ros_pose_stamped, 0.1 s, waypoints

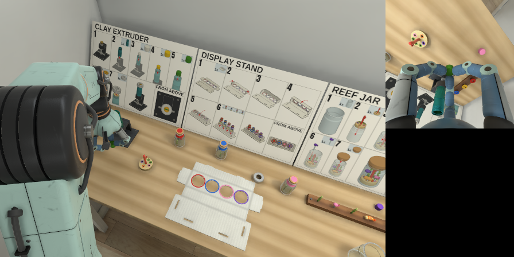R 353 243 104, 0 0 -100, -19 98 0, 13, tips 0 -15 132, 13 7 132, -12 7 132. Base. Camera 42 -145 755, 57 22 -79, 40 -92 4
pose: {position: {x: 0.3526, y: 0.2428, z: 0.1044}, orientation: {x: 0.098, y: -0.995, z: -0.001, w: 0.001}}
gripper: {position: 0.0133}
thumb: {thumb_x: 0.0000, thumb_y: -0.0155, thumb_z: 0.1322}
index: {index_x: 0.0126, index_y: 0.0069, index_z: 0.1318}
middle: {middle_x: -0.0122, middle_y: 0.0070, middle_z: 0.1321}
base: {forward: 0.0000, left: 0.0000, turn_left: 0.000}

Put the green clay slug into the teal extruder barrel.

pose: {position: {x: 0.3956, y: 0.2635, z: 0.1680}, orientation: {x: 0.098, y: -0.995, z: 0.000, w: 0.003}}
gripper: {position: 0.0000}
thumb: {thumb_x: 0.0000, thumb_y: -0.0120, thumb_z: 0.1300}
index: {index_x: 0.0071, index_y: 0.0042, index_z: 0.1284}
middle: {middle_x: -0.0067, middle_y: 0.0035, middle_z: 0.1282}
